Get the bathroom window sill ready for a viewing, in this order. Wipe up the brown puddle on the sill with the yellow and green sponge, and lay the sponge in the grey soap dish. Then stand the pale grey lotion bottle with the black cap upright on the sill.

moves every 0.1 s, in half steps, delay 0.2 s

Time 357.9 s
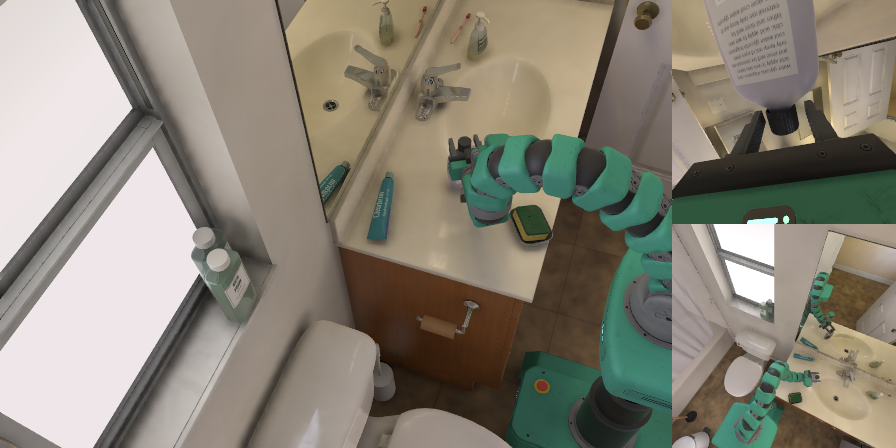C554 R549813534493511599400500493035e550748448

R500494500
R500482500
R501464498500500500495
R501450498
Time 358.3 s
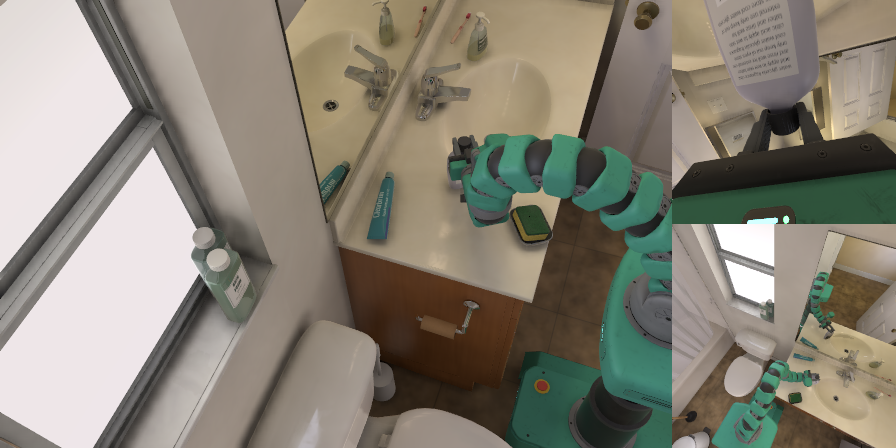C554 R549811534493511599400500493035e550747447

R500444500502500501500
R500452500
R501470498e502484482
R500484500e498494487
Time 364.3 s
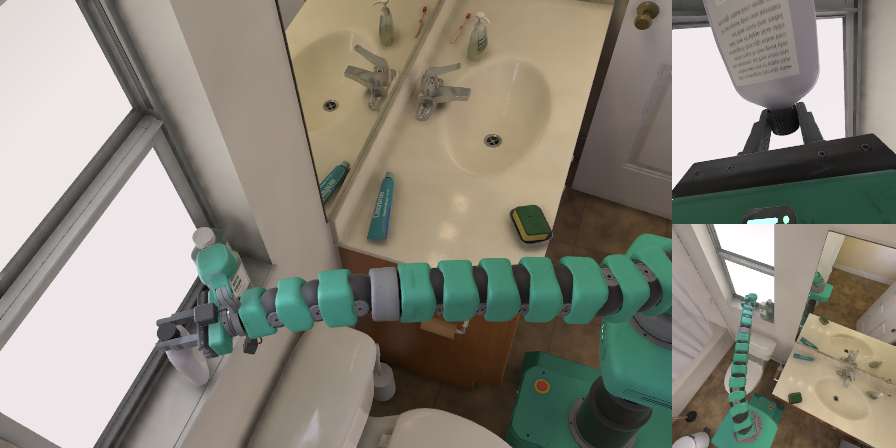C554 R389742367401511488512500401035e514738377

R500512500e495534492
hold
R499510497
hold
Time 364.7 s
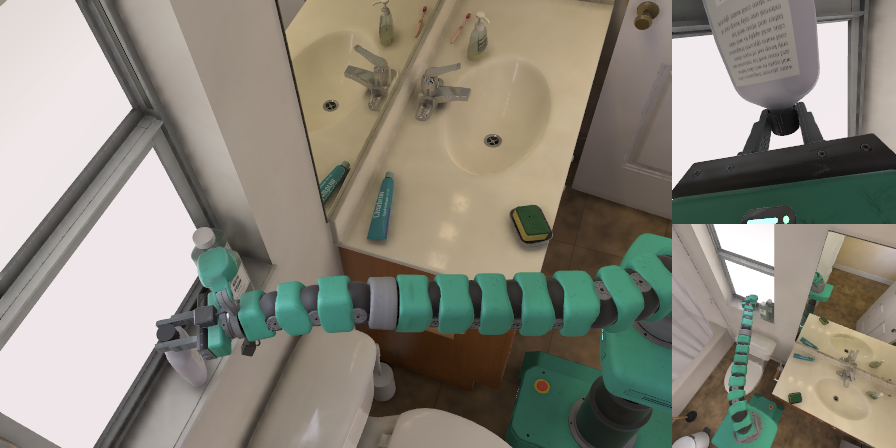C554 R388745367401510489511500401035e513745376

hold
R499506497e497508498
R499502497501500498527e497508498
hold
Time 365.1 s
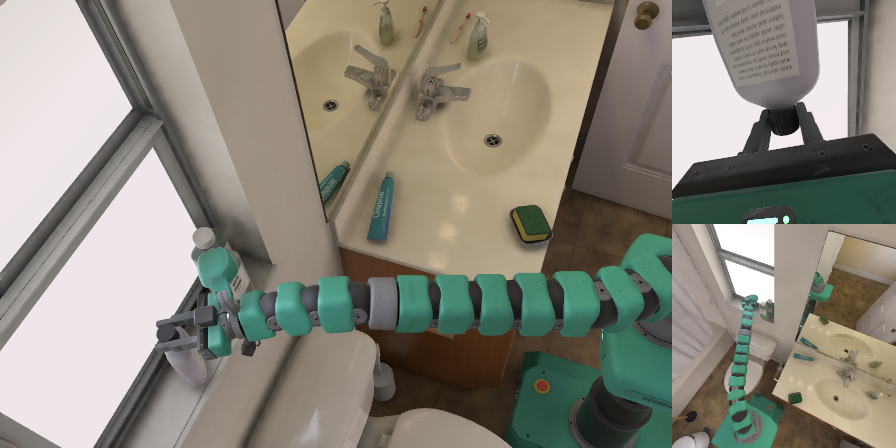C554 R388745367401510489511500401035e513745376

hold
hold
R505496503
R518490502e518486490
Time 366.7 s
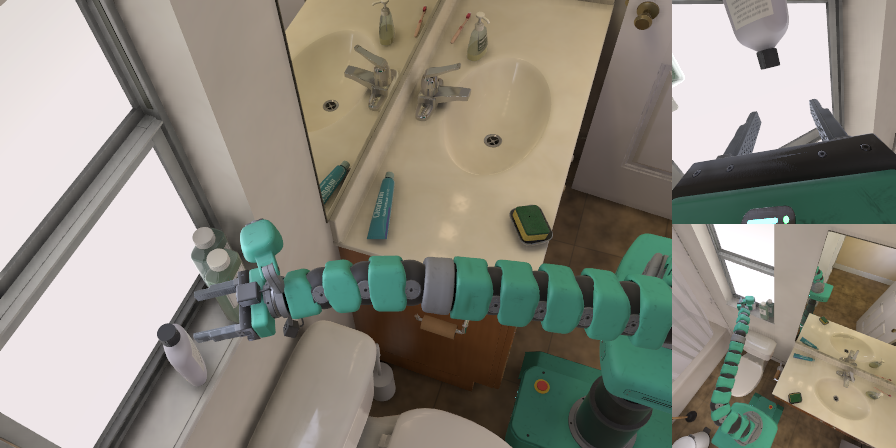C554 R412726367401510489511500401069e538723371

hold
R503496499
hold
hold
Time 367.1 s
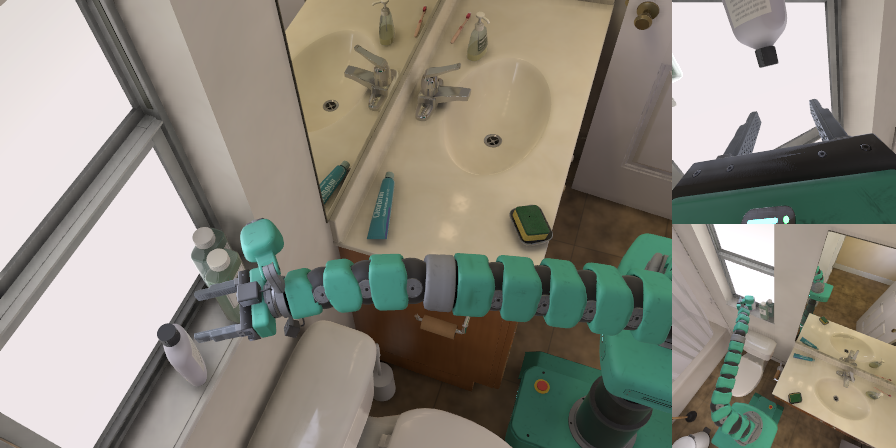C554 R413725366401511489511500401069e538723371

hold
hold
hold
hold
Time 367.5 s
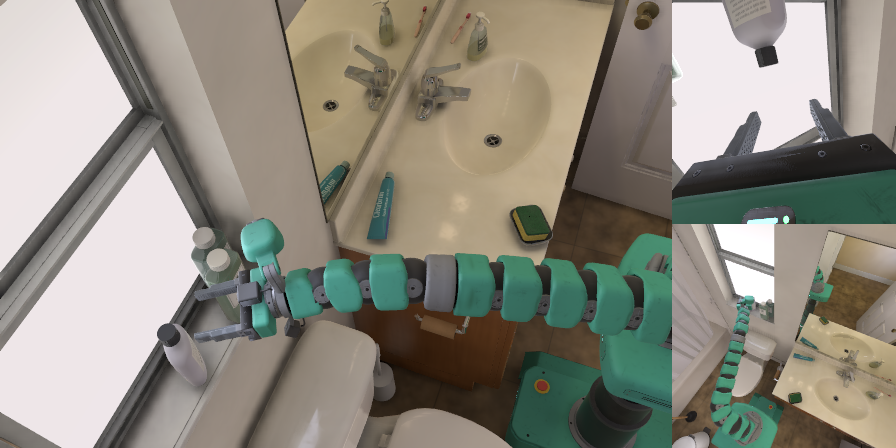C554 R413725366401510489511500401069e538723371

hold
hold
hold
hold
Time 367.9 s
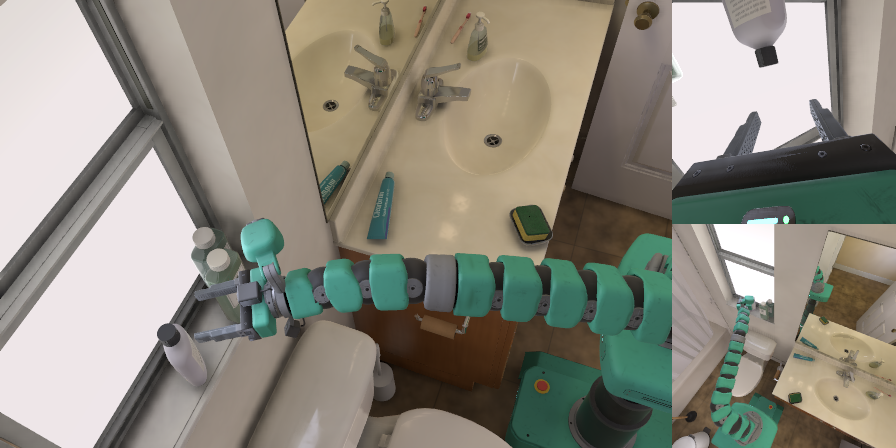C554 R413725366401511489511500401069e538723371

hold
hold
hold
hold
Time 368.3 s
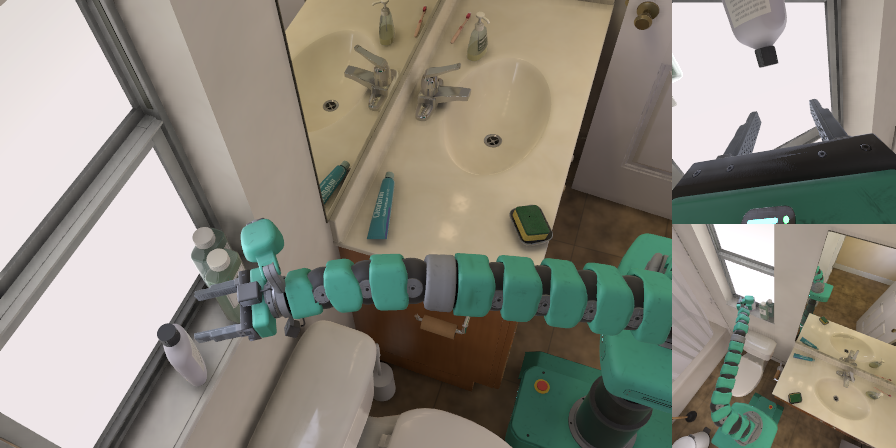C554 R413725366401510489511500401069e538723371

done
